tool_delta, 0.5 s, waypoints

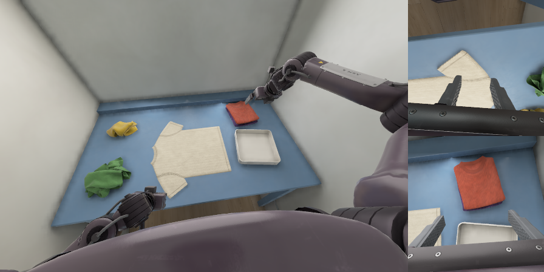R 286 473 578, -8 88 47, 99 2 13, 110. L -197 602 139, -6 92 40, -100 -8 3, 49. Base. Camera 727, 0 80 59, 100 0 0

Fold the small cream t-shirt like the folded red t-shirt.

R451454497505490465447 L487492516503506525485 B500500500
